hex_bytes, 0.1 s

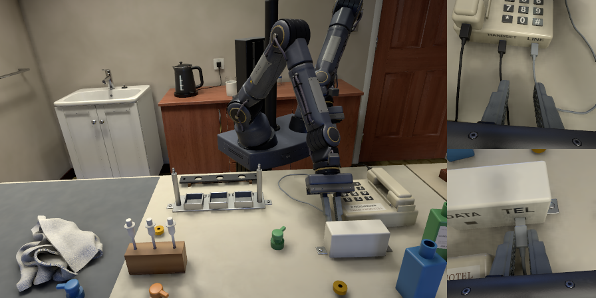R 251 494 592, -1 75 -66, -100 0 2, 14. L 330 411 892, 2 78 -63, -100 0 -3, 28. Base. Camera 1333, -3 42 91, 100 6 0

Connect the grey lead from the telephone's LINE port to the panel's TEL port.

8017FB806800800800FFF800800800800800800BF3800800800
